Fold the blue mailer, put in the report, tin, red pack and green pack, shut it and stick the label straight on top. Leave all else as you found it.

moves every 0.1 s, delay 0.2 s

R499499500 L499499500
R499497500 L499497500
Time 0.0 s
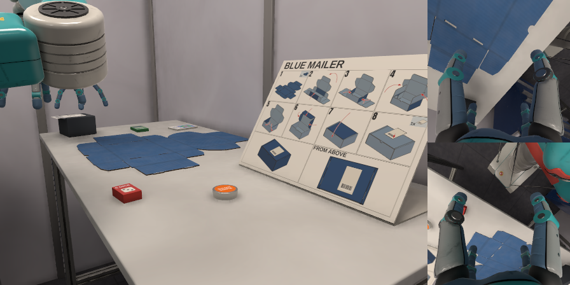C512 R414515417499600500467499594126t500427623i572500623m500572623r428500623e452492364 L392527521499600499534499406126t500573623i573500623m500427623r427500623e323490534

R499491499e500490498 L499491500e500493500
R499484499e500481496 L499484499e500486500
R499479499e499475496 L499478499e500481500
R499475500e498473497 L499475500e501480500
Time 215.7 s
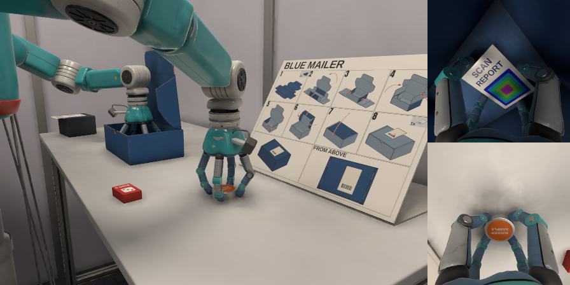C512 R504560406500600500405500530045t500473625i530500624m500531624r471500624e470477349 L441559506500600499446501584073t500548623i559500623m500461623r441500624e377505540

Rt500519491i476500489m500473488r526500487 Lt500512499i508500499m500464494r491500499
Rr525500489 Lt500505499i500500501m500484496r493500498
Rm500474489 Lt500499500i500500499m500504502r492500497
Lt500497501m500511504r491500496
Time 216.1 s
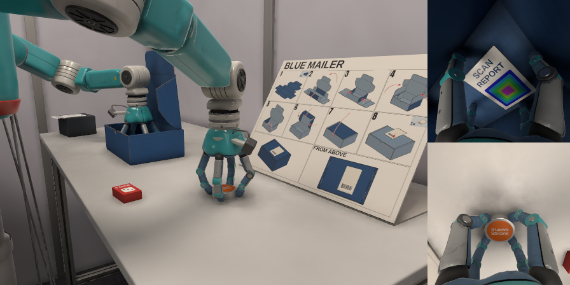C512 R504560406500600500405500530043t500473623i529500623m500530623r473500623e470477349 L440559506500600499446501584126t500571623i574500623m500424621r432500625e376505540

Li496500499m500510503r498500497
Lt500493502i493500503m500510504r504500501
R499500499 L500499500t500485503i482500505m500518505r516500504
R499495499 L500496500t500478503i470500506m500528505r528500505
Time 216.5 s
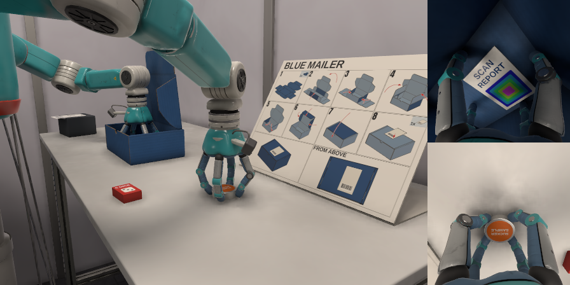C512 R504560406500600500405500530043t500474623i529500622m500530623r473500623e470477349 L440559506500600500446500584126t500570623i572500623m500429623r430500625e376505540

R499485499 L500489500501500499500t500480502i471500504m500527503r528500503
R500472500 L499479500502500497500i478500502m500519501
R499474500 L499478500t500518497i511500495m500479495r487500495
R499486499 L499488500501500499500t500523496i513500494r484500493
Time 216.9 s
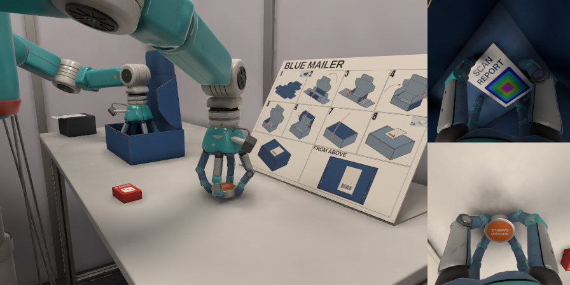C512 R504558405500600500405500530043t500474623i529500622m500530623r473500623e470475348 L441557506500600500446500584084t500550626i558500627m500453628r444500628e377504541

Lt500518496i515500493r484500493
R500499500 Lt500506498i506500497r493500497
Lt500501500i501500500r500500501
Li498500502
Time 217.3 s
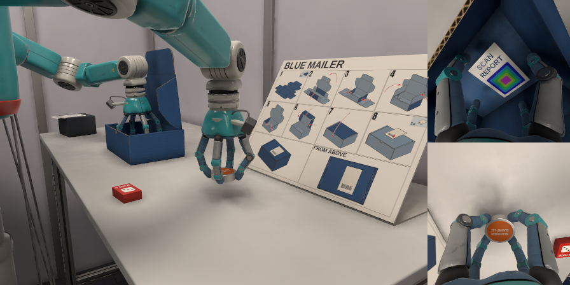C512 R504551405500600500405500530043t500474623i529500622m500530623r473500623e470472347 L441552506503600502446500584119t500569623i568500623m500436624r431500622e377502542

Lt500497501i496500502m500501500r503500501
R491490505 L499487500500500499500t500493501i493500502m500504501r505500502
R477477513 L500468500501500498500t500487502i485500503m500514503r514500503
R467467518 L495456498502501497500t500497500i496500500m500504500r504500500
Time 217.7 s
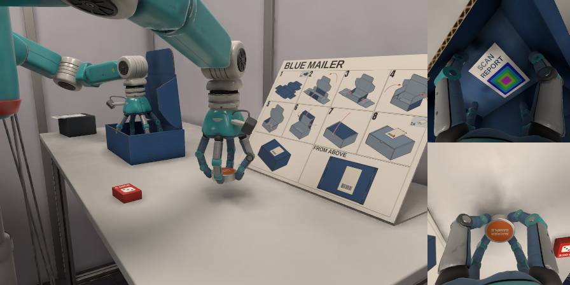C512 R504551406500600500405500530043t500474623i529500622m500530623r473500623e470472347 L441552506503600502446500584123t500569623i568500623m500433623r431500623e377502542

R463464520 L487454494502501497500t500500499
R463468522 L473464491501502498500t500503499i501500499m500499499r499500499
R464475525e506491510 L460478490501503499500t500492501i487500501m500513501r512500501
R463483530500500500500 L452491497500503501500t500497500i496500500m500505500r505500500e480502520
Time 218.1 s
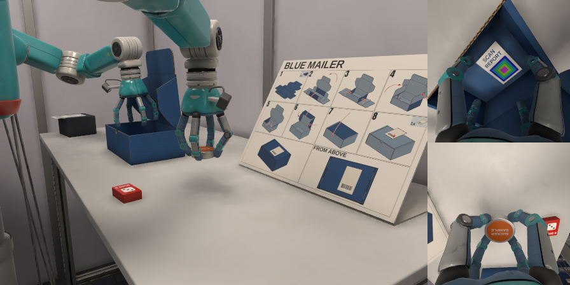C512 R492540413500600500405500530043t500474623i529500622m500530623r473500623e469467346 L439536505507600504447500585108t500562624i560500624m500440624r439500624e378496545

R461491534501500499500 L451497506500503502500t500502499i505500499m500495499r497500499e474498525
R461496536 L455500518500503502500e467497529
R462498536501501500500 L459500530499503502500e460490534
R463498536 L464500539499502502500t500501500e454486535
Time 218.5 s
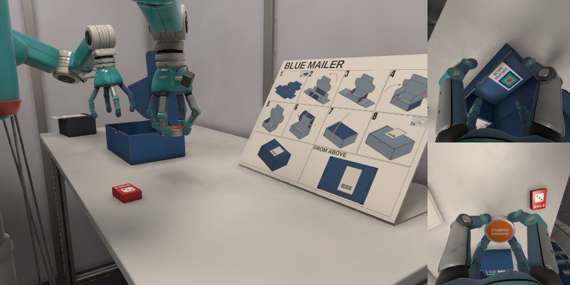C512 R476532426501600501405501531043t500474623i529500622m500530623r473500623e473466354 L420530504507600504451500587101t500559624i556500624m500444624r443500624e370496554

R464497535500501499500 L468499545499502502500
R465498537 L470499547
R467499542501500499500 L471499547499501502500
R470499544 L479499547
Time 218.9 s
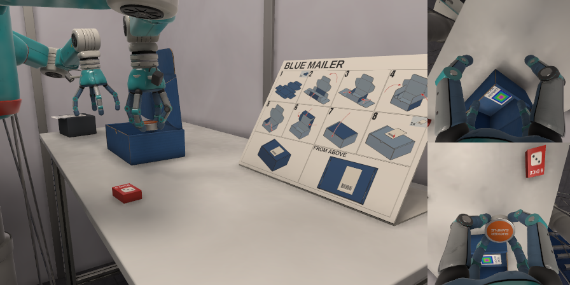C512 R460532441502600501405502532043t500474623i529500622m500530623r473500623e478471371 L404531520505600503454500589111t500562623i562500624m500438623r438500623e350491568

R472499543 L492500546
R475499544501500499500 L505501546500500501500
R477500546 L516502548500499501500
R489502544 L521503551500498501500
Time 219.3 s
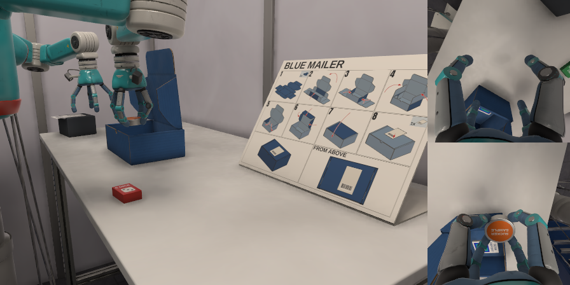C512 R447532460503600502405502532043t500474623i529500622m500530623r473500623e477476394 L396531540504600501455500589111t500562623i562500623m500438623r438500623e331486575

R506504540 L522503551500498501500
R516513532 L522502550500498501500
R516526523 L523502550500498500500
R511537513500500501500 L522502549501498500500
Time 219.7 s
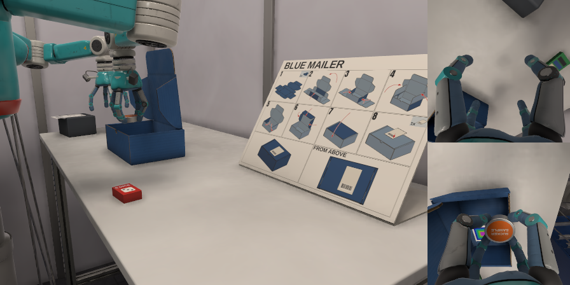C512 R443533479504600502405503532043t500474623i529500622m500530623r473500623e472477413 L404533562501600501453500588111t500562623i562500623m500438623r438500623e332484575

R505544505499500502500 L520502547501498500500
R501541500499500502500 L519504545500498500500
R499531499499500502500 L519507544500498500500
R500520500 L515519534
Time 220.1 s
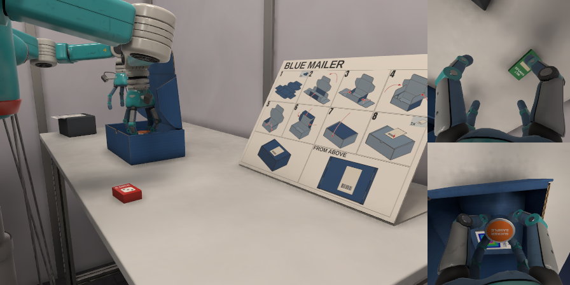C512 R448548486502600501405502532043t500474623i529500622m500530623r473500623e468485417 L413535583501600500451500587111t500562623i562500623m500438623r438500623e341482574

R499513500t500517493i478501491m499475490r523501490 L508534519501499500500
R499507499t500508497i489501496m500488496r512501496 L502532508
Rt500499500i500500501m500500501r500500501 L500515502
Rt500498500i501500500m500501500r499500500 L500502500
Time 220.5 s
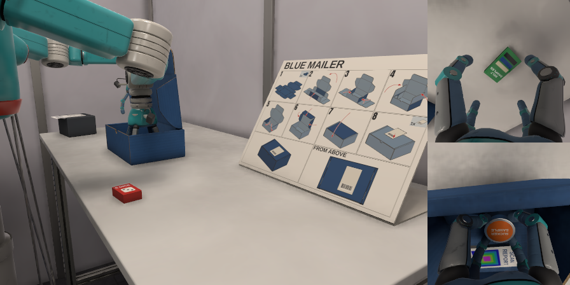C512 R448559486500600500405500532043t500474623i529500622m500530623r473500623e466491417 L420544598500600499449501586111t500562623i562500623m500438623r438500623e353484569

Rt500498500i503500500m500503500r498500500
Rt500497500i504500500m500504500r497500500
Rt500490500i510500500m500509500r491500500
Rt500487500i512500501m500511500r488500500
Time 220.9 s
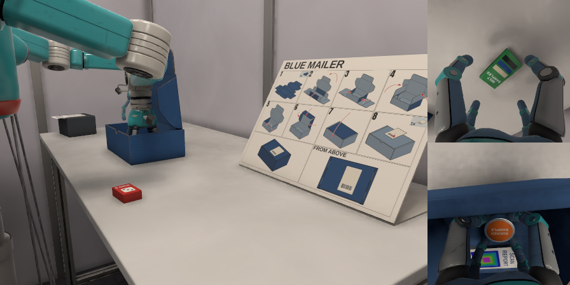C512 R448559486500600500405500532047t500471623i531500622m500531623r471500623e466491417 L420548598500600500449500586111t500562623i562500623m500438623r438500623e354486568

Rt500488500i512500501m500512500r488500500
Ri511500501m500509500r491500500
Rt500501500i511500501m500507500r494500500
hold
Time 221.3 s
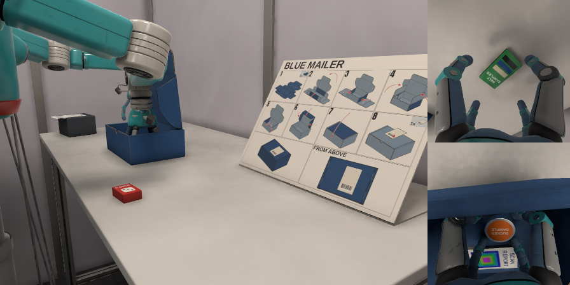C512 R448559486500600500405500532068t500459623i537500622m500540623r461500623e466491417 L420548598500600500449500586111t500562623i562500623m500438623r438500623e354486568

Ri509500501m500501501r501500500
R499497498i509500501m500496500r504500500
R499490498t500501500i502500501
R500487499i496500500m500495500
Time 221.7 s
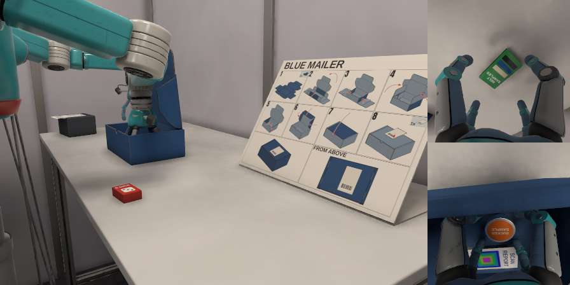C512 R448559486500600500405500532073t500460623i542500623m500546623r457500623e466491418 L420548598500600500449500586111t500562623i562500623m500438623r438500623e354486568

Ri495500500m500496500
Ri495500500r501500500
Rt500506499i493500499m500493499r508500499
Rt500501500i499500500m500499500r501500500
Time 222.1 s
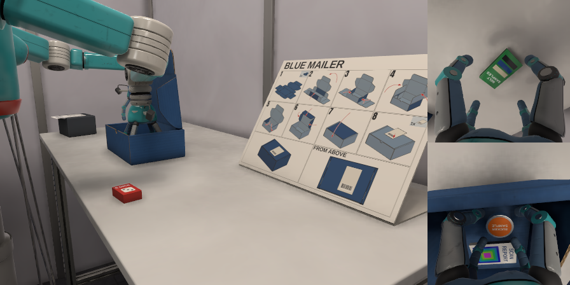C512 R448556486500600500405500532067t500461623i542500623m500541623r460500623e467489417 L420548598500600500449500586111t500562623i562500623m500438623r438500623e354486568

R498484500501500499500t500499500i499500500
R498461500502500497500m500501501
R497449498502500496500t500497500i501500500m500502500r497500500
R495451495t500499500m500501500r498500500
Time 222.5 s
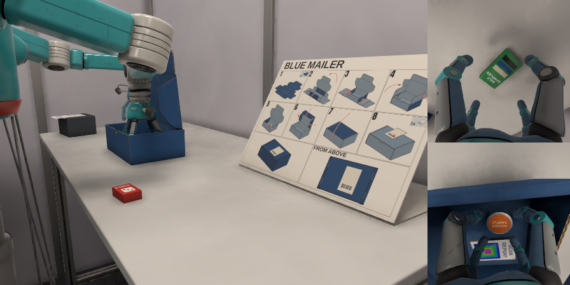C512 R448552486501600501405501532063t500462623i539500623m500538623r462500623e467488417 L420548598500600500449500586111t500562623i562500623m500438623r438500623e354486568

R488462486500502499500t500493500i507500500m500507500r493500500
R478476473500505500500t500497500i502500500m500502500r498500500
R479488463500507501500t500493500i507500500m500508500r493500500
R490494459500508501500
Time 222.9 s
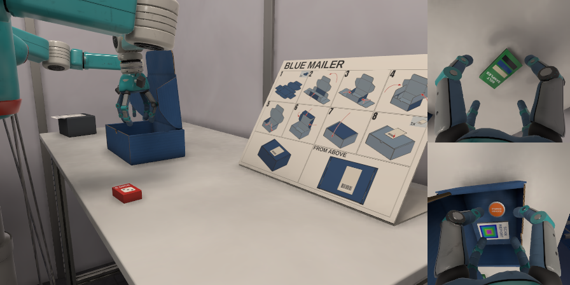C512 R444534482505600503406504534071t500457623i542500623m500542623r458500623e471478415 L420548599500600500449500586111t500562623i562500623m500438623r438500623e354486568

R504498455500509501500i505500500m500505500e512498461
R515501451499510502500e512496451
R520501450499510502500
R520501452499510502500
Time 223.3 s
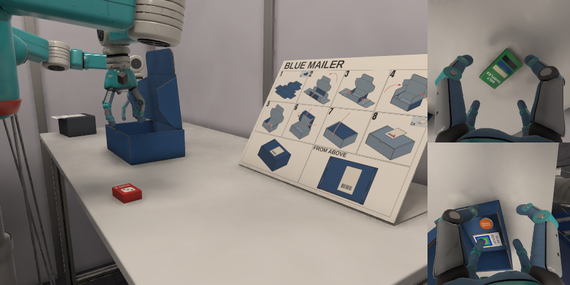C512 R442532464504600503411502546082t500453623i547500623m500548623r453500623e475478402 L420548598500600500449500586111t500562623i562500623m500438623r438500623e354486568

R516502452499512502500
R512503450499514501500
R508504449499516501500
R504504450500517501500
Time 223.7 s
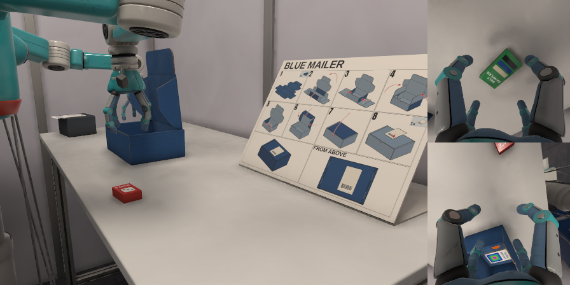C512 R450533443501600501420500560082t500452623i548500623m500548623r453500623e478476378 L420548598500600500449500586111t500562623i562500623m500438623r438500623e354486568

R502505450500518501500
R501505449499519501500
R501505457499516500500
R500503472500510500500
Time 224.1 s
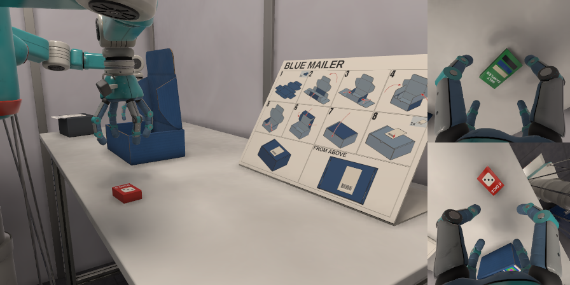C512 R452536418500600500442500581082t500452623i548500623m500548623r453500623e470471349 L420548598500600500449500586111t500562623i562500623m500438623r438500623e354486568

R500502483500506500500
R501502486500505500500
R501503486500505500500e488508483
R500504485500505501500e483526480
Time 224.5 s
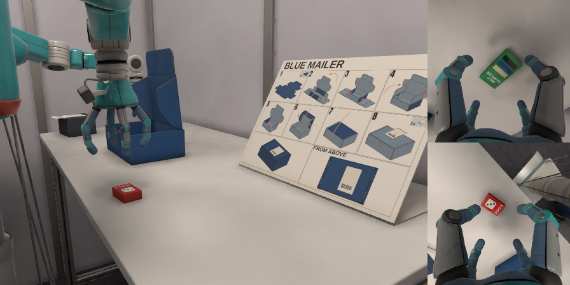C512 R453537409501600500451500587082t500452623i548500623m500548623r453500623e466467340 L420548598500600500449500586111t500562623i562500623m500438623r438500623e354486568

R500517486500505501500e483533483
R500533488500505500500e486530488
R500527493
R499511497
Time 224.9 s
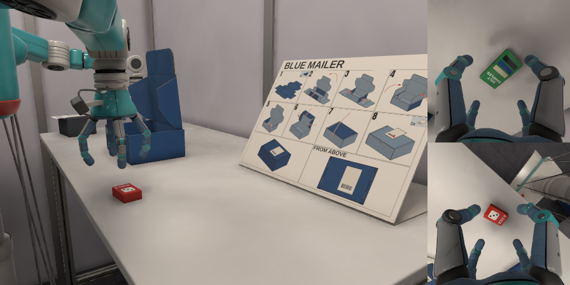C512 R453543403499600500458499591082t500452623i548500623m500548623r453500623e460475333 L420548598500600500449500586111t500562623i562500623m500438623r438500623e354486568

hold
hold
R502504503500493500500 L498504501
R505509507500486500500 L497509502
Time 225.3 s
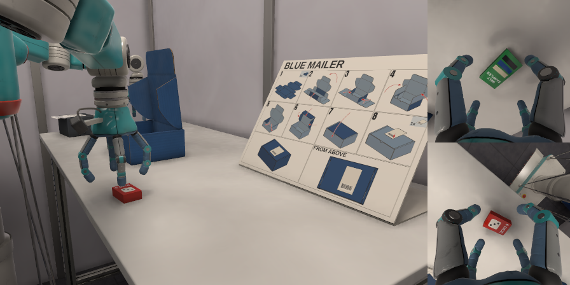C512 R453548402500600500460500591082t500452623i548500623m500548623r452500623e457480331 L420548598500600500449500586111t500562623i562500623m500438623r438500623e354486568

R506511509500483499500 L497512503
R505512509500484499500 L497513503
R503514505500490500500 L498515501
R500517501 L498517500
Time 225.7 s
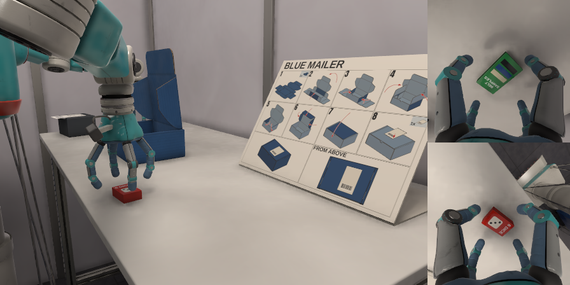C512 R455553405500600500442500582082t500452623i548500623m500548623r452500623e459483334 L419552600500600500449500586111t500562623i562500623m500438623r438500623e354487568

R499515500 L499515500
R499511500 L500511499
R500505499
R499502499 L499500500
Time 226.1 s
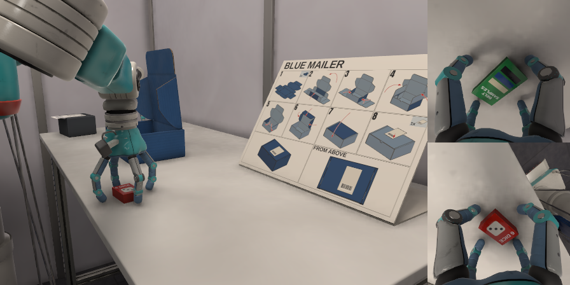C512 R455560406500600500438500578082t500452623i548500623m500548623r452500623e459488336 L419559600500600500449500586111t500562623i562500623m500438623r438500623e356490566

hold
Rt500509500i491500501m500491500r509500500 Lt500490500i492500500m500508500r508500500
Rt500513500i487500500m500488500r513500500 Lt500486500i489500500m500511500r511500500
Rt500512500m500488500 Li488500500m500511500r511500500
